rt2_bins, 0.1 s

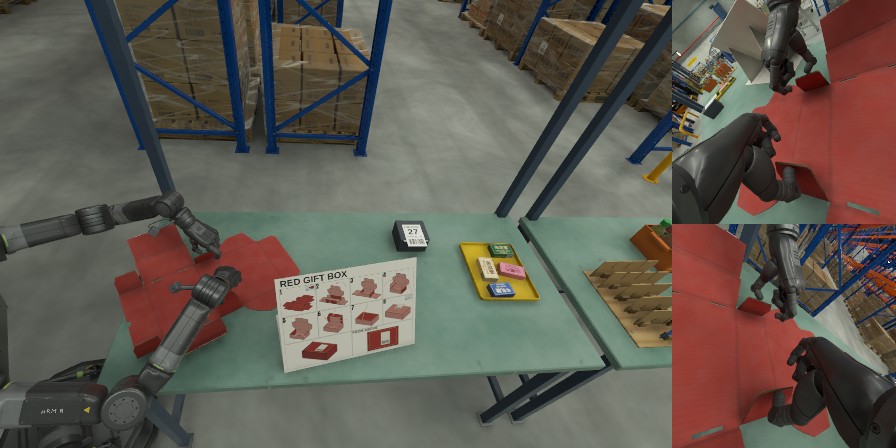R 651 -155 71, 6 8 -100, 55 83 10, 28, tips 17 18 106, 16 78 108, 6 43 74, -9 40 66, -21 39 59. L 653 7 67, 5 -8 -100, -55 83 -9, 27, tips 18 -18 106, 16 -78 108, 6 -43 75, -9 -40 66, -21 -39 60. Base. Camera 539 -802 1014, 45 54 -71, 82 -56 9

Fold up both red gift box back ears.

0 129 133 118 132 125 123 177 128 128 128 128 128 128 128 128 128 128 128 128 128 128 128 128 123 118 124 124 133 175 128 129 129 128 128 128 128 128 128 128 128 128 128 128 128 128 128 128
